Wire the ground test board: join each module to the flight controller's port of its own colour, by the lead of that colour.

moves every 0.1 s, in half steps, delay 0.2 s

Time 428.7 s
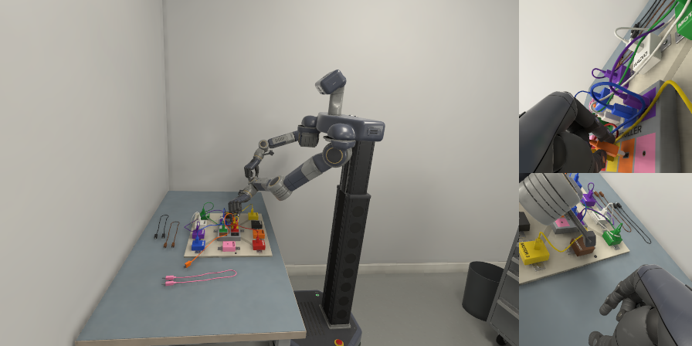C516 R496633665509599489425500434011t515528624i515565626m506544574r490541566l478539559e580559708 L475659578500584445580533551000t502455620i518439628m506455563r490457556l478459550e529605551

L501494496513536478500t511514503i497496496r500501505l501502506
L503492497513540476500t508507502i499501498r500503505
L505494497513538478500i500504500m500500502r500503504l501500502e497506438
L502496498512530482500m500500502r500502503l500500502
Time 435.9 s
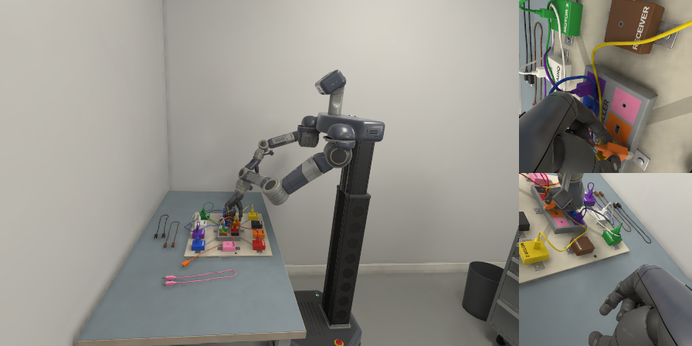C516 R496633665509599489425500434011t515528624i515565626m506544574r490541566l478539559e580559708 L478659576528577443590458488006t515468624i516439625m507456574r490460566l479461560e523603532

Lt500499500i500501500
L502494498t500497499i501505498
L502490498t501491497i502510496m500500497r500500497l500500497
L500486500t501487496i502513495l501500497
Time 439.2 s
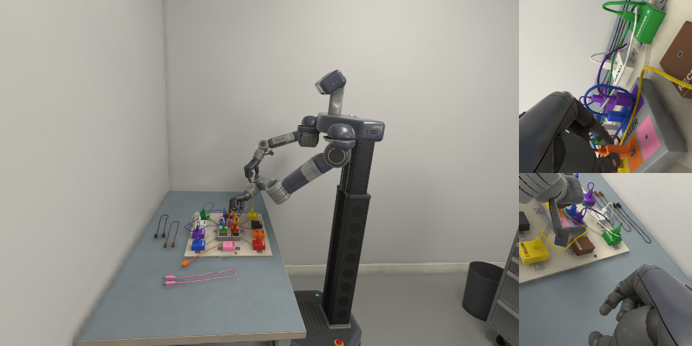C516 R496633665509599489425500434011t515528624i515565626m506544574r490541566l478539559e580559708 L475657580494579439597520516001t516465624i516444625m507455563r490457556l478458551e526605541

L502506498484498498500
L503504497492500498500
L503504497506500499500
L504504493520498500500
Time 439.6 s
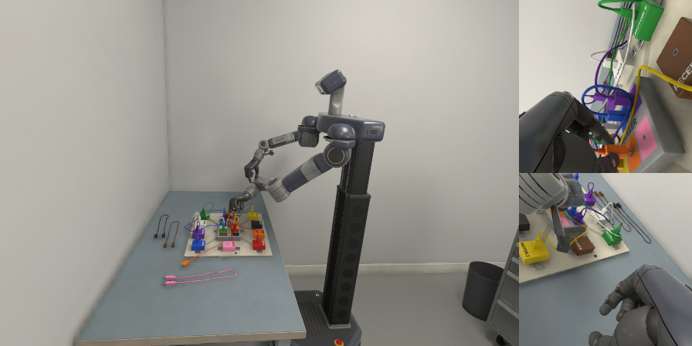C516 R496633665509599489425499434011t515528624i515565626m506544574r490541566l478539559e580559708 L475657580495574433596521517001t515465624i516444625m507455563r490457556l478458551e527605546

L504502491528498502500
hold
L503506497500498500500
L502508500490498498500
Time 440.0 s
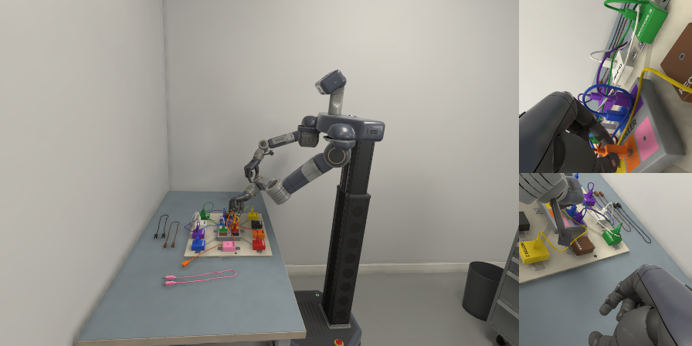C516 R496633665509599489425499434011t515528624i515565626m506544574r490541566l478539559e580559708 L475657580495582443596520520001t514465624i516444625m507455563r490457556l478458551e527606540

L502508500488500497500
L503506497492500498500
hold
hold
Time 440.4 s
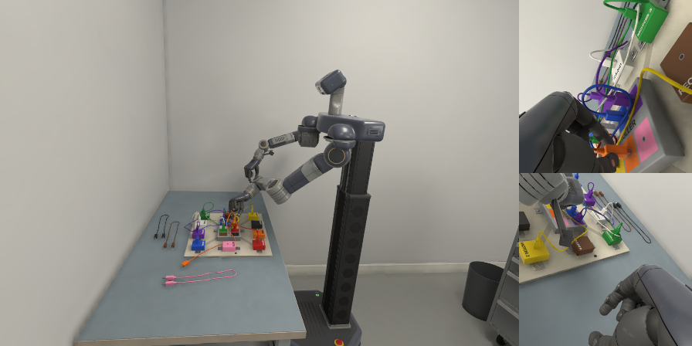C516 R496633665509599489425499434011t515528624i515565626m506544574r490541566l478539559e580559708 L475658580496580440596520520000t514464623i516444625m507455563r490457556l478458551e527606543

hold
Lt505485495i503515494
Lt506475489i505524488m500501501l500500501
Lt506471487i506528485
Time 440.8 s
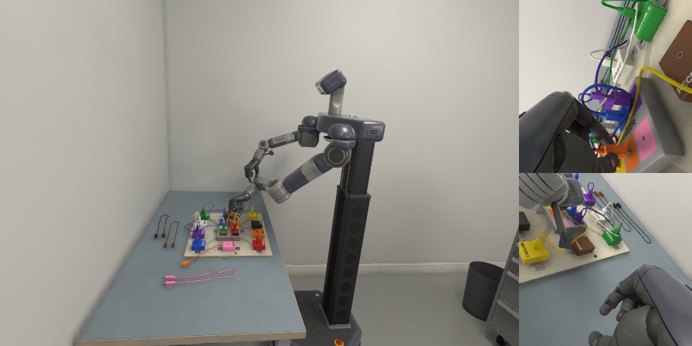C516 R496633665509599489425499434011t515528624i515565626m506544574r490541566l478539559e580559708 L475658580496579438596520520000t514464623i516444625m507455563r490457556l478458551e527606543

Li506529485
Lt506471487m500500499
Ll501500499
hold
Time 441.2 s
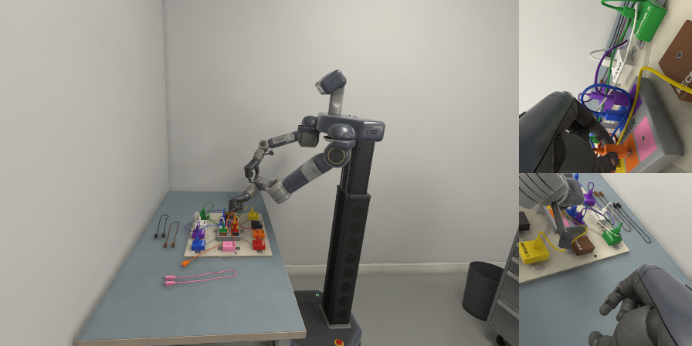C516 R496633665509599489425499434011t515528624i515565626m506544574r490541566l478539559e580559708 L475658580496579438596520520000t514464623i516444625m507455564r490457556l478458551e527606543

hold
L505508497500498502500
L507514495499496504500
L507518495499496504500
L508520493
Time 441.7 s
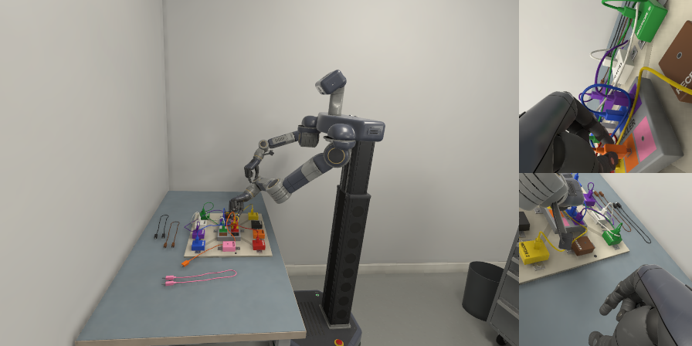C516 R496633665509599489425499434011t515528624i515565626m506544574r490541566l478539559e580559708 L475658580496578438595522521000t514463623i516444625m507455563r490457556l478458551e527606544

L506518493500498500500
hold
Lt508473487
hold
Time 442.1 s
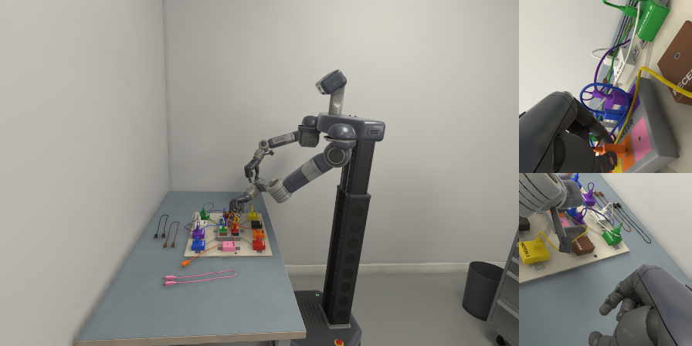C516 R496633665509599489425499434011t515528624i515565626m506544574r490541566l478539559e580559708 L476659580494578438595524522000t513462623i516443625m507455563r490457556l478458551e528606545

Lt509472487i506531484
Li507532483
Lt509472486
L508520492500498500500i507532482
L510524490t510472486
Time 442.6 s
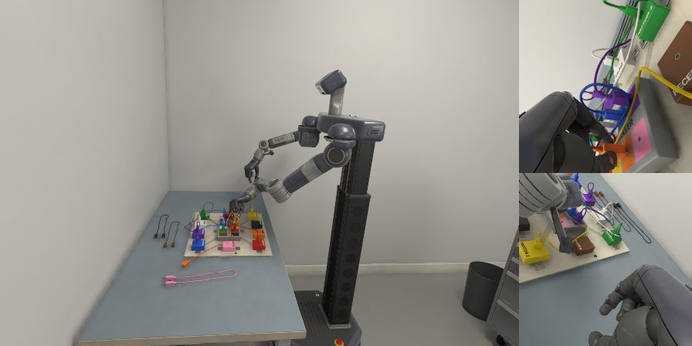C516 R496633665509599489425499434011t515528624i515565626m506544574r490541566l478539559e580559708 L476659580494578438594524522000t513462623i516443625m507455563r490457556l478458551e528606545

L508524490500498500500t506472486
hold
hold
hold
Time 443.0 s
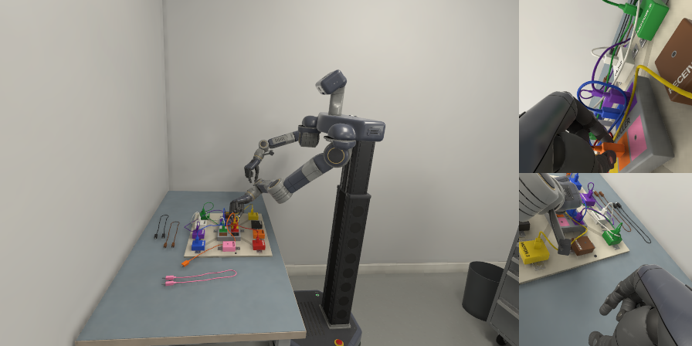C516 R496633665509599489425499434011t515528624i515565626m506544574r490541566l478539559e580559708 L476660580493578437594526523000t512461622i516442625m507455563r490457556l478458551e528606546

L504506493500504492500
L501498496501506486500
L501496496502504490500e492492492
L503496497
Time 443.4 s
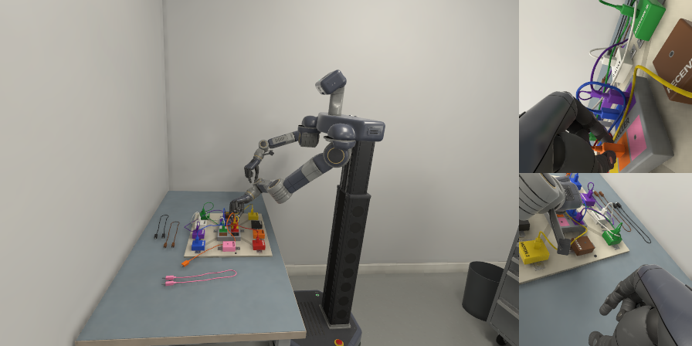C516 R496633665509599489425499434011t515528624i515565626m506544574r490541566l478539559e580559708 L476660580495578437595523521000t513461622i516442625m507455563r490457556l478458551e528606545

hold
hold
hold
hold
Lt502485494i503517493
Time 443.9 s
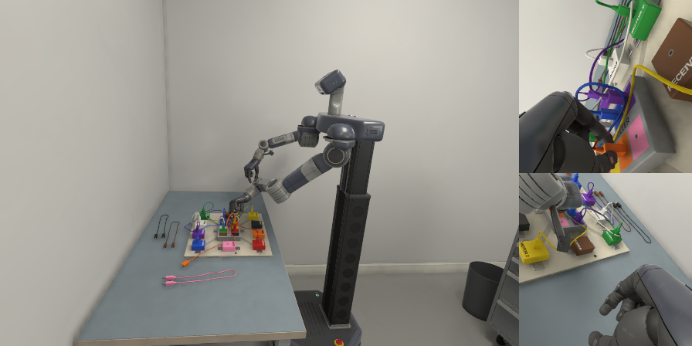C516 R496633665509599489425500434011t515528624i515565626m506544574r490541566l478539559e580559708 L476660580496579438596520520000t514462623i516443625m507455563r490457556l478458551e527606544

Lt499500500i500501500
Lt500501500i500499500
Lt500502500i500497500
Lt500503500i499497500
L502498498t500505500i499496499m500500502r500501502l500501501
Lt501505501m500503504r500500504l500502505
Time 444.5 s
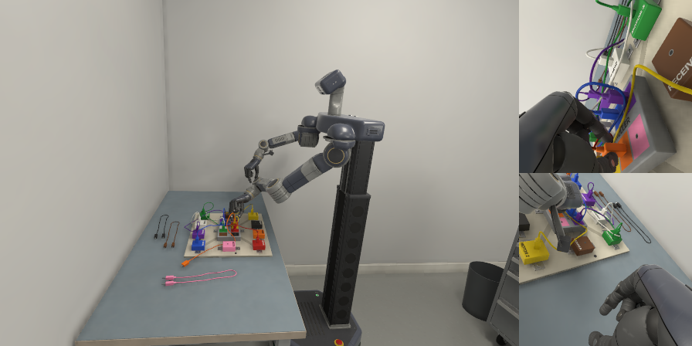C516 R496633665509599489425499434011t515528624i515565626m506544574r490541566l478539559e580559708 L476660580496578438596520520002t514464623i516440626m507455563r490457556l478458551e527605544

Lt501504501m500501507r500501504l500501504
L502494502i500499500m500500504l501502504
L504484511m500500503r500503504l501501504
L508472518m499499504r500502504l500501504
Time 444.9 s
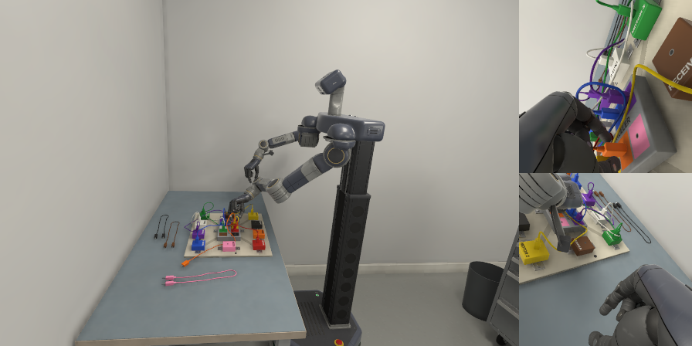C516 R496633665509599489425500434011t515528624i515565626m506544574r490541566l478539559e580559708 L476659580496578438596520520008t514470624i515436625m507457568r490458560l478460555e527605544

L511460525r500501504
L510456521506500499500m499499504r500500502l500500502
L506460510519502498500r500500502
L503458497531504497500m500500502
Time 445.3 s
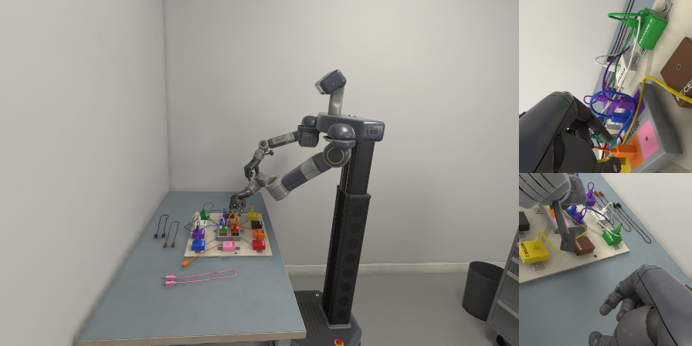C516 R496633665509599489425500434011t515528624i515565626m506544574r490541566l478539559e580559708 L477654584496578438596520520010t514470624i515436625m506456571r490460564l478461559e526603547

L502452490544504495500
L503448488552504495500e500512424
L503446488554504496500e508514426
L502448490548504496500e516516438
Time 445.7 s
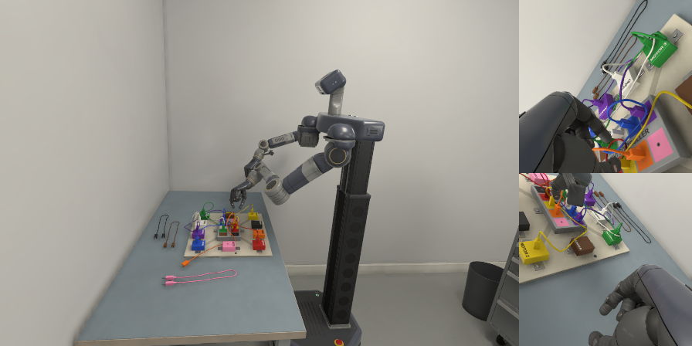C516 R496633665509599489425499434011t515528624i515565626m506544574r490541566l478539559e580559708 L478643586498593463597511522010t514470624i515436625m506456574r490460566l479461560e525604537

L502458490542504497500e519518451
L502472492529504498500
L501488496513502499500
hold
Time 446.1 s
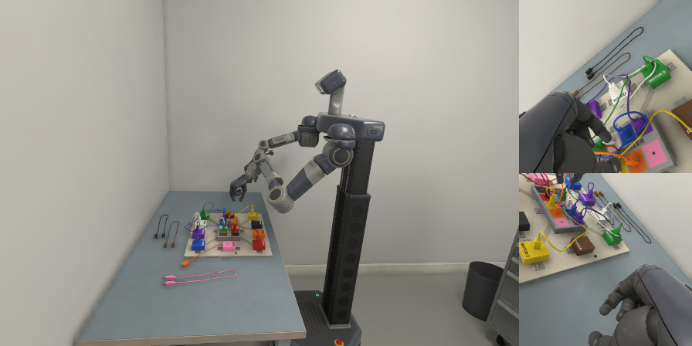C516 R496633665509599489425499434011t515528624i515565626m506544574r490541566l478539559e580559708 L478634585499600494598502521010t514470624i515436625m506456574r490460566l479461560e528608522

hold
L502498498
B500503500
B499511500
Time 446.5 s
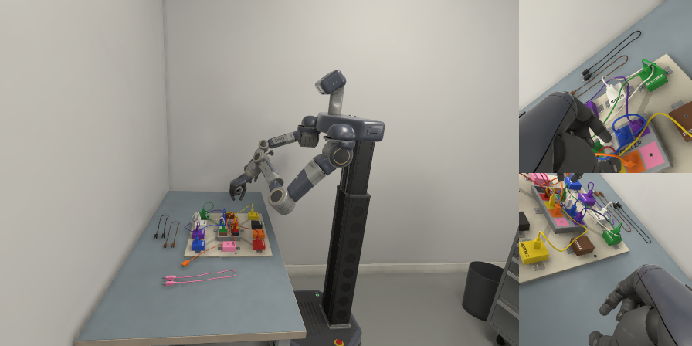C516 R496633665509599489425499434011t515528624i515565626m506544574r490541566l478539559e580559708 L478633585500600500598500520010t514470624i515436625m506456574r490460566l479461560e529609521

B498521500
B497532499
B497541499
B496549499
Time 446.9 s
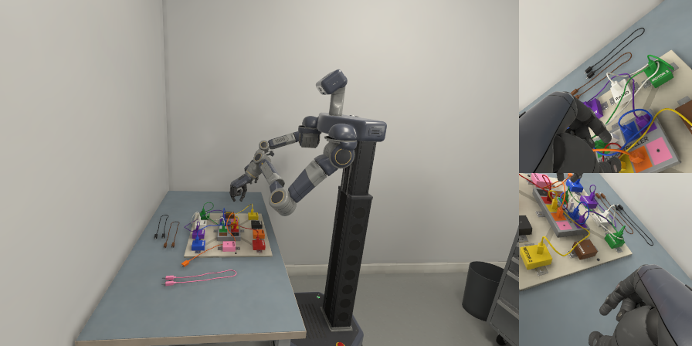C516 R496634662509599488425499434011t515528624i515565626m506544574r490541566l478539559e581559703 L478633581500600499598500520010t514470624i515436625m506456574r490460566l479461560e530609516

B495556500
B495561499
B495563499
B494564499
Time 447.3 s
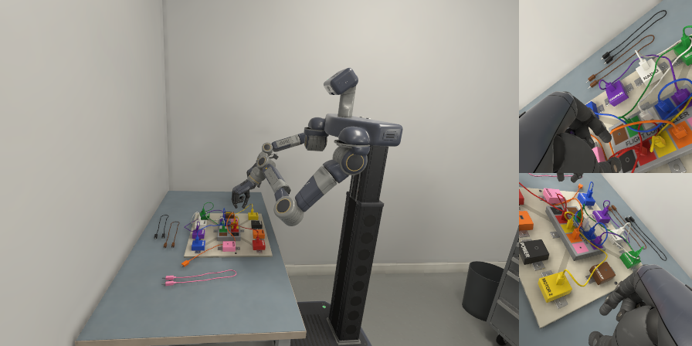C516 R502633637509599489425500434011t515528624i515565626m506544574r490541566l478539559e586559682 L483633556500600500598500520010t514470624i515436625m506456574r490460566l479461560e534609495

B494563499
B495561499
B495557499
B496550499
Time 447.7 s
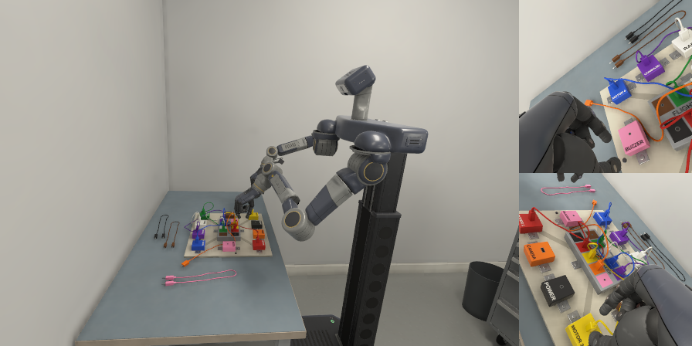C516 R507633612509599489425500434011t515528624i515565626m506544574r490541566l478539559e592559654 L489633532500600500598500520010t514470624i515436625m506456574r490460566l479461560e539609467

B497542499
B497533500
B498524500
B499513500
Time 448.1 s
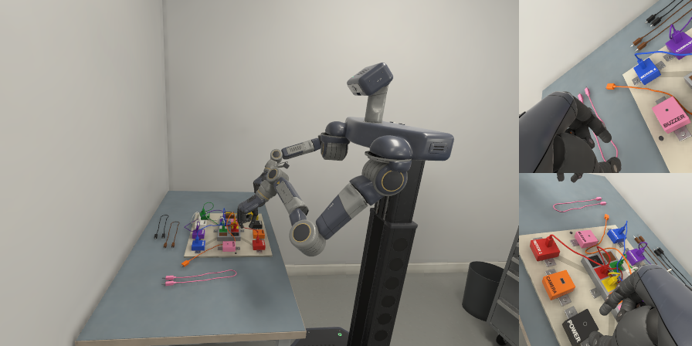C516 R512633589509599489424500435011t515528624i515565626m506544574r490541566l478539559e596560632 L493633509500600500598500519010t514470624i515436625m506456574r490460566l479461560e543609445

hold
hold
B500500500
Re507528497
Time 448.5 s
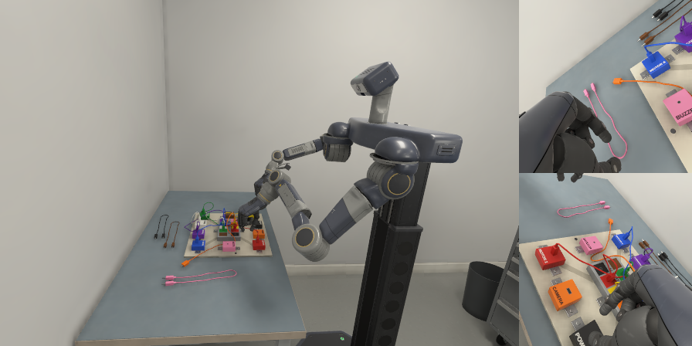C516 R513633583509599489424500435011t515528624i515565626m506544574r490541566l478539559e598560625 L494633503500600500598500519010t514470624i515436625m506456574r490460566l479461560e545609438

R504496493e516566491
Re520582486
Re510580482
Re507582477
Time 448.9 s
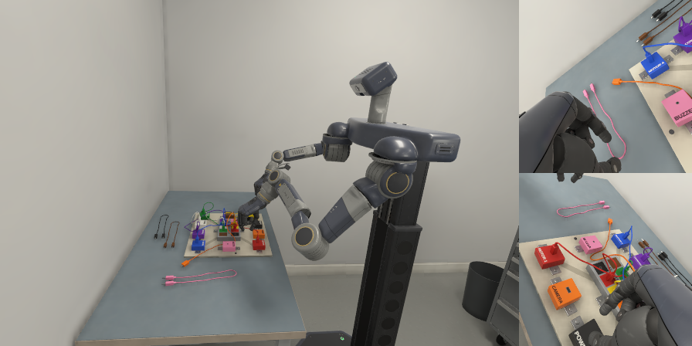C516 R513633583509599489424499435011t515528624i515565626m506544574r490541566l478539559e600566624 L494633503500600500598500519010t514470624i515436625m506456574r490460566l479461560e545609438

Re504582472
Re499580467
Re492580461
Re487578458
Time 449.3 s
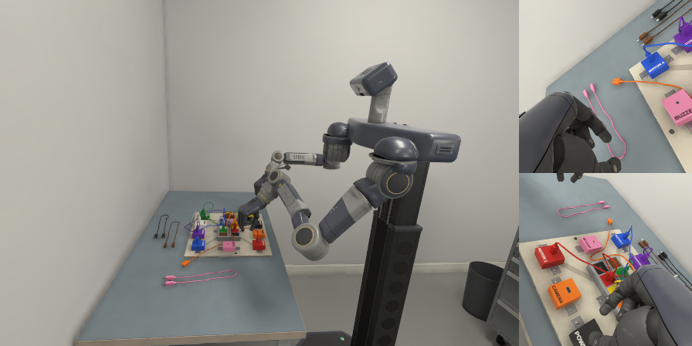C516 R513633583509599489424499435011t515528624i515565626m506544574r490541566l478539559e603585619 L494633503500600500598500519010t514470624i515436625m506456574r490460566l479461560e545609438

Re481572455
R500498498e477566454
Re474562451
Re470558448
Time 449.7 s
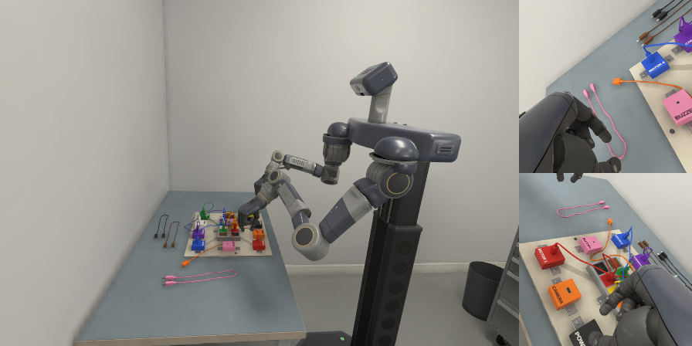C516 R513633583509599489424499435011t515528624i515565626m506544574r490541566l478539559e601602609 L494633503500600500598500519010t514470624i515436625m506456574r490460566l479461560e545609438

Re468552450
Re466544451
R496496491500504500500t500498500i500503500e468532460 L507496487502502500500
R481490475498512498500e471514481 L516490465502506500500
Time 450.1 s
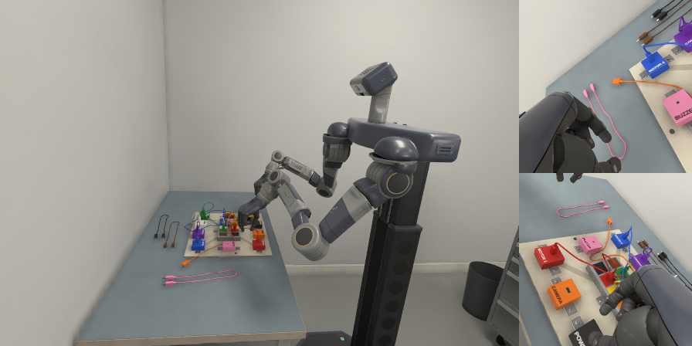C516 R513633583509599488424499435011t515528624i515565626m506544574r490541566l478539559e595615598 L494633503500600500598500519010t514470624i515436625m506456574r490460566l479461560e545609438

R461486454497522497500t500498500 L525488434502512500500
R441488434495532497500 L535490405504518501500
R432492419493538494500 L544496387504522501500e592536410
R426496416491540496500 L547500381504522499500e615540425
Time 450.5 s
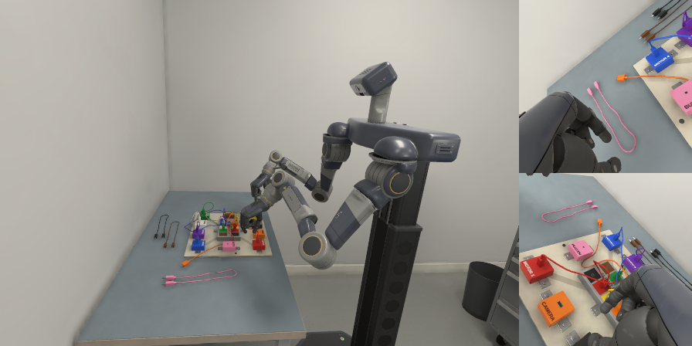C516 R506632576509598485417499445014t515526625i515568626m506544574r490541566l478539559e588620592 L498631493500600501599500513010t514470624i515436625m506456574r490460566l479461560e549612431

R424500416490542498500 L546500383504522499500e641558476
R428504418490542498500 L544500387504522499500e648564533
R429508421490540500500 L544500387502520498500e629548557
R428512420490542500500 L544502385502520500500e597528552
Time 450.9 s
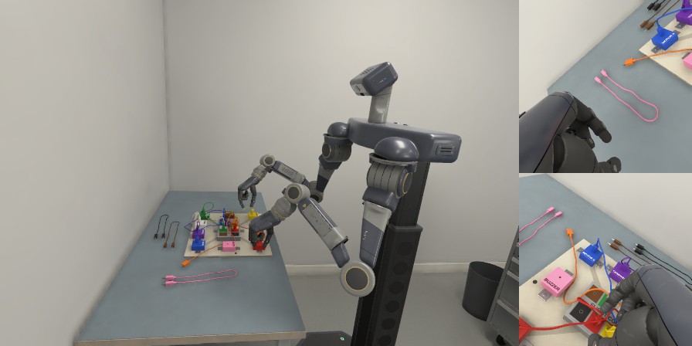C516 R489631557507597476404500473015t515526625i515568626m506544574r490541566l478539559e578621589 L508631468500600505600500495010t514470624i515436625m506456574r490460566l479461560e575623417

R424514418487542501500 L544504383502522498500e566514535
R424516416489542502500 L543506380502524498500e540502505
R426520416489542502500 L545506379502524498500e527494479
R428524416489542504500 L547506379503522497500e521488460
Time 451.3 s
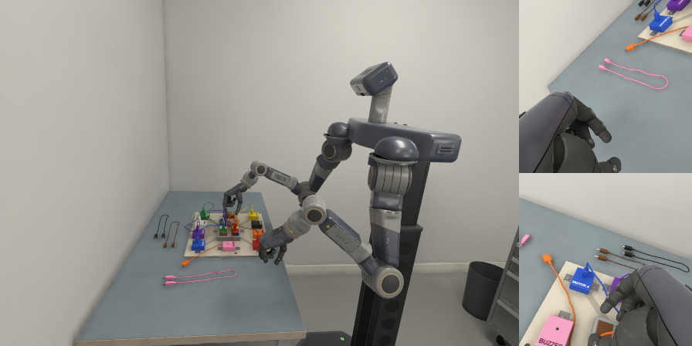C516 R472634540499594466400500504015t515526625i515568626m506544574r490541566l478539559e566621585 L517631443501600509598501479010t514470624i515436625m506456574r490460566l479461560e599630429

R430530419490542506500 L546504383503522497500e518480447
R429538421490540506500 L544504385502524498500e516476438
R433546424490538506500 L542504393502522498500e514474438
R439560431493536505500 L536502412502516498500e510474445
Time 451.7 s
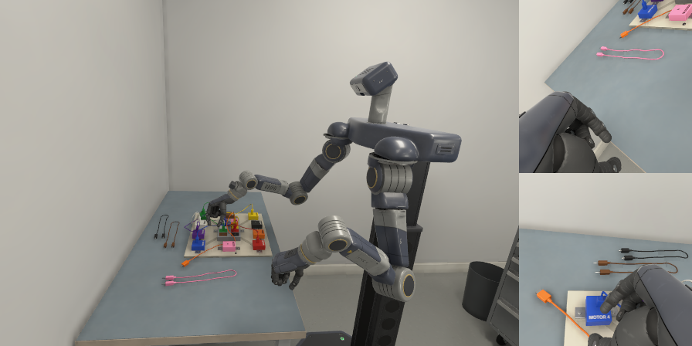C516 R456640521486591461406500534015t515526625i515568626m506544574r490541566l478539559e552619575 L527632416504599511593500463010t514470624i515436625m506456574r490460566l479461560e604628422

R453568444495530505500 L524500438502512498500
R470568467497518505500 L512500472
R487554487497510503500
R496528501
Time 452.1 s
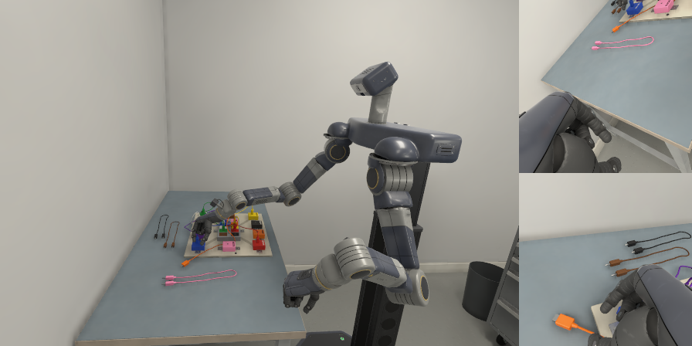C516 R444652508476589461416500554015t515526625i515568626m506544574r490541566l478539559e541615562 L533633399506599512588501453010t514470624i515436625m506456574r490460566l479461560e607623411

hold
hold
hold
hold
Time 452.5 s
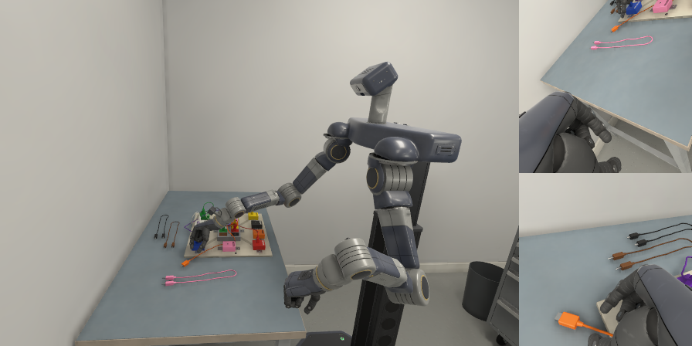C516 R442659506473588461418500558015t515526625i515568626m506544574r490541566l478539559e541615559 L533633399506599512588500452010t514470624i515436625m506456574r490460566l479461560e607623410

hold
L501498504
R501498504 L501500506
hold
hold
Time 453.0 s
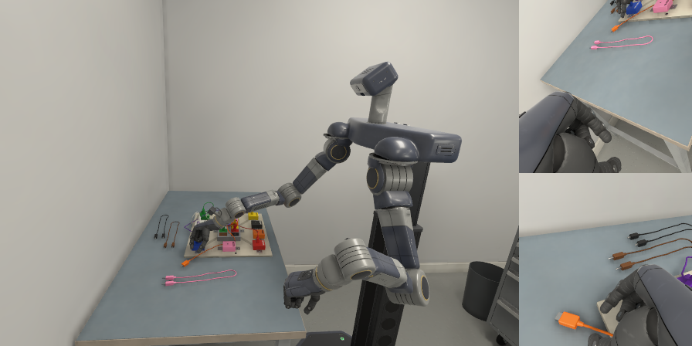C516 R442659506473588462418500558015t515526625i515568626m506544574r490541566l478539559e541615559 L533633399506599512588500452010t514470624i515436625m506456574r490460566l479461560e607623410

R500498500
R494504490
R484512482
R477520476 L502498502
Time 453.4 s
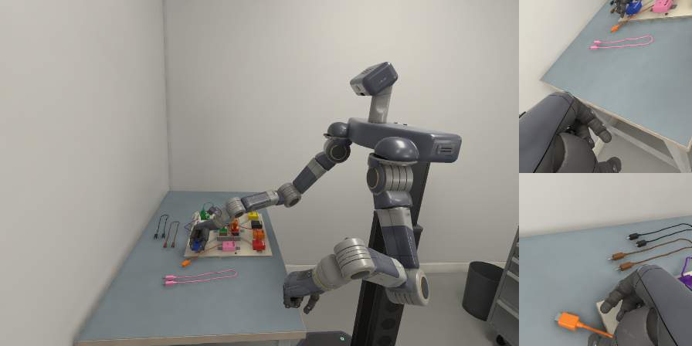C516 R441659506473588461418500558015t515526625i515568626m506544574r490541566l478539559e541615559 L533633399506599512588500452010t514470624i515436625m506456574r490460566l479461560e607623411

R475526474
R480532477
R487534485500498500500
R493528494
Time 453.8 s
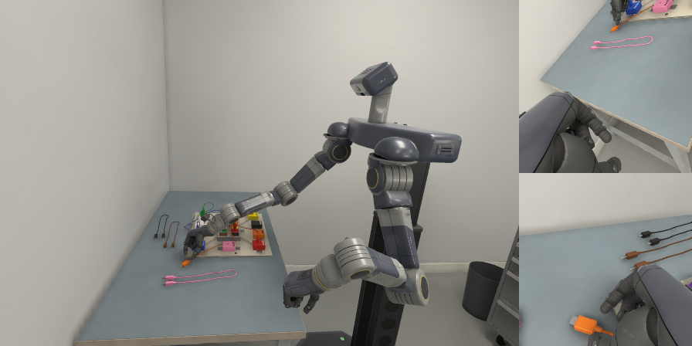C516 R436665500473588461418500558015t515526625i515568626m506544574r490541566l478539559e536612553 L533633399506599512588500452010t514470624i515436625m506456574r490460566l479461560e607623411

R498520500
R502510500
hold
R503504503
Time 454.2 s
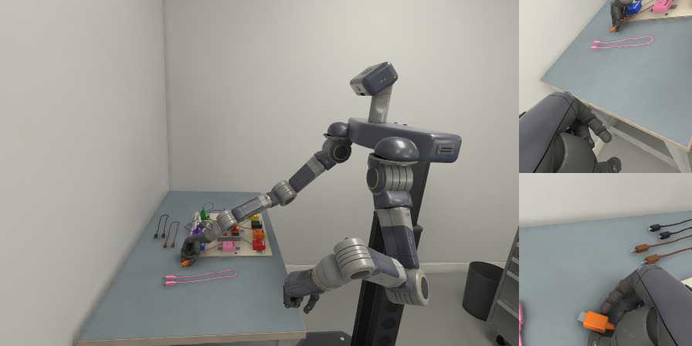C516 R434671498473588461418500557015t515526624i515568626m506544574r490541566l478539559e534609548 L533633399506599512588500452010t514470624i515436625m506456574r490460566l479461560e607623411

hold
Rt500505500i500494500
hold
Rt499506500i500493500
Rt500505500i501492499
Rt500505500i501491499
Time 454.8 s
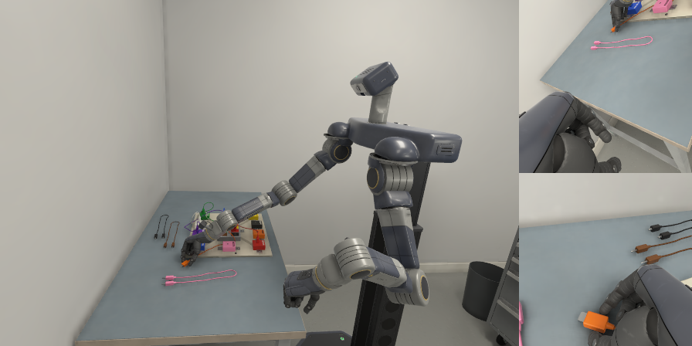C516 R434671498473588461418500557010t515529625i515566626m506544574r490541566l478539559e534609547 L533633399506599512588500452010t514470624i515436625m506456574r490460566l479461560e607623411

Rt500501499i501496499
Rt500506498i501492497m500500499r500500499
Rt500511496i502487495m500500497r500500497l501501498
R504498501t500515495i502484494
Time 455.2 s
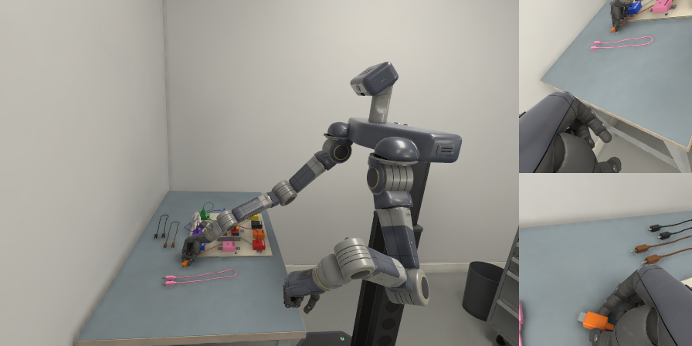C516 R434670498473588461418500557005t516532625i516561626m506544574r490541566l478539559e534609547 L533633399506599512588500452010t514470624i515436625m506456574r490460566l479461560e607623411

R503480503i502485495m500500497r500500497l501501497
R503454503t501512496i502488496m500500497r500500497e496496520
R505426505500498500500t501507498i501492498m500500497l500500498
R507404508502494498500t501506499i501493498m500500497r500500497l500500498
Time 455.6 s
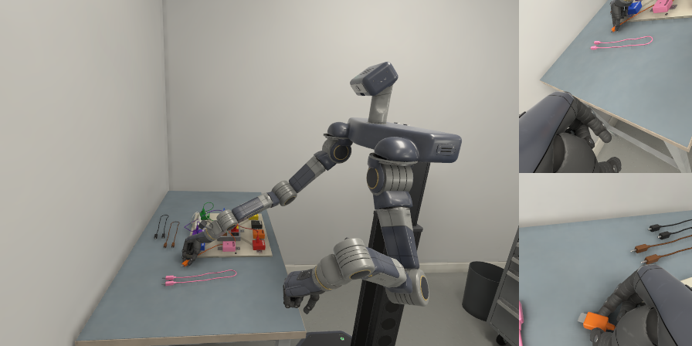C516 R435670498473588461418500557004t515532624i516560625m506544572r490541563l479540557e534610548 L533633399506599512588500452010t514470624i515436625m506456574r490460566l479461560e607623411

R510392512502488498500t501508498i501492497m500500497l500500498
R513386515502484498500t501510498i502490497m500500497r500501497l500501498
R518386522505478497500t501512497i502489497m500500497l500501498e487480540
R523388528509472496500t501513496i502488496m500500497r500501498l500501498e482472545
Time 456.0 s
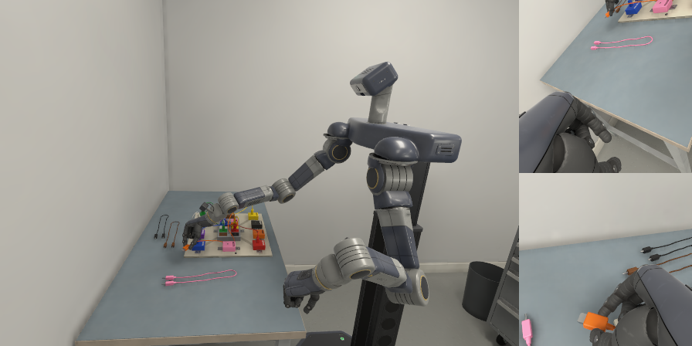C516 R436650499475589461415500553005t515531624i516560626m506544568r490541560l479540554e533609555 L533633399506599512588500452010t514470624i515436625m506456574r490460566l479461560e607623411

R531392534511464494500t502514495i502486495r500501498l500501498
R536396539511456494500i502485495m500501498
R541404546513450497500r499501499
R546414549517444498500t501514496
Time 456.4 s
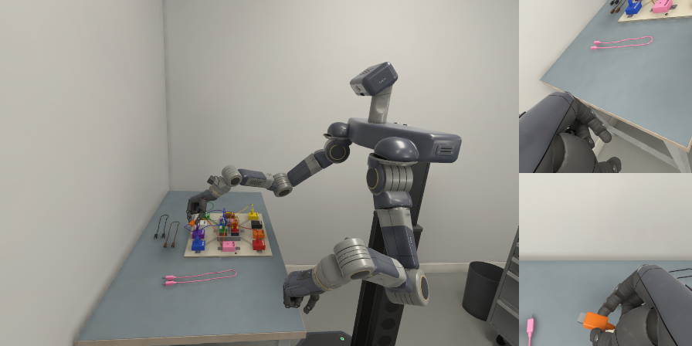C516 R440628504484591463408499538005t515532624i516560626m507544564r490542557l478541552e530604565 L533633399506599512588500452010t514470624i515436625m506456574r490460566l479461560e607623411

R550428552519442498500e496464554
R552442552516440500500e502468554
R552458552516440502500e508476547
R552468552518442504500e513484542
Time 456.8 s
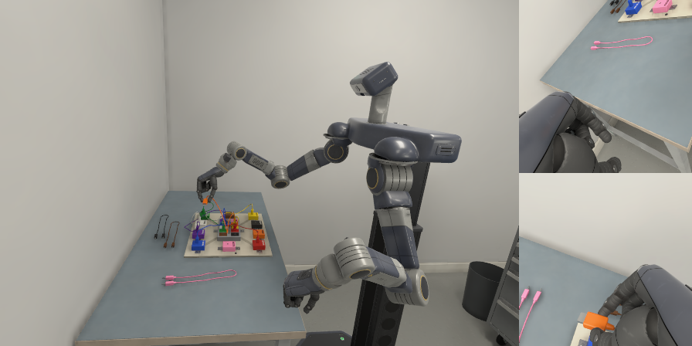C516 R452607516501596472400499494005t515532624i516560626m507545563r490543556l478542551e529598576 L533633400506599512588500452010t514470624i515436625m506456574r490460566l479461560e607623411

R552480551517442508500e518492541
R554490551515440507500
R556502551514440509500
R556512551512442511500
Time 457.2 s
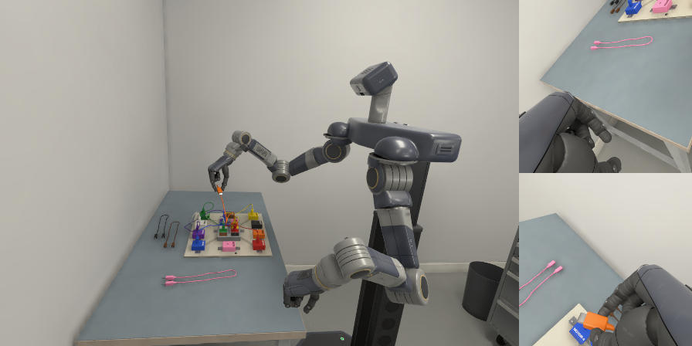C516 R462600526506599486410499456005t515532624i516560626m507545563r490543556l478542551e533594586 L533633400506599512588500452010t514470624i515436625m506456574r490460566l479461560e607623411

R556524551512442513500
R556534553509442514500
R556550553507442514500
R556566553507442516500e562536516
